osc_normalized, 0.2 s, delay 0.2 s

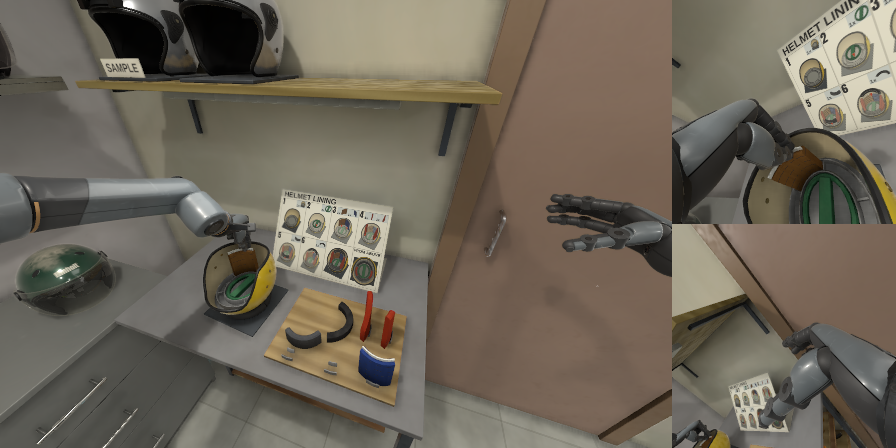R 471 -396 385, 46 86 -23, 89 -45 11, 96, tips 17 -13 122, 29 106 123, 6 107 125, -18 107 121. L 702 245 170, 13 0 -99, -99 -4 -13, 0, tips 16 -40 124, 24 -49 125, 6 -49 124, -13 -41 63. Base. Camera 132 -5 613, 84 -2 -55, -2 -100 0

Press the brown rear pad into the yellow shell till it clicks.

[0.000, 0.000, 0.000, 0.000, 0.000, 0.000, -1.00, 0.000, 0.000, 0.000, 0.000, 0.000, 0.000, 0.000, 0.000, 0.000, 0.000, 0.000, 0.000, 0.001, -0.003, 0.001, 0.000, 0.000, 0.000, 1.00, 0.000, 0.000, 0.000, 0.000, 0.000, 0.000, 0.000, 0.000, 0.000, 0.000, 0.000, 0.000, 0.000, 0.000, 0.000]
